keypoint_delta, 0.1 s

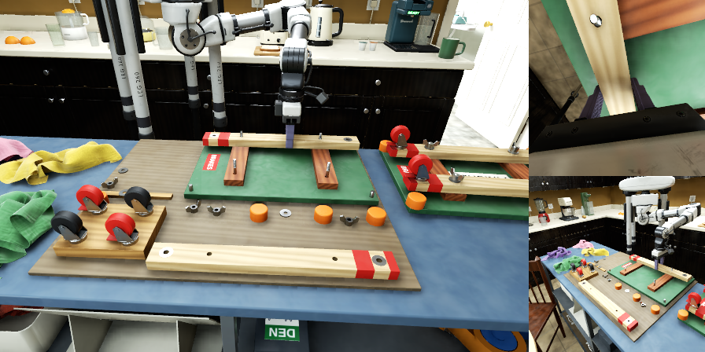R 80 401 834, 0 100 -1, -3 -1 -100, 48. Base. Camera 1263, 1 54 84, 100 -2 0

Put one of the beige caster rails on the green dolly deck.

R500502500501499516500499484
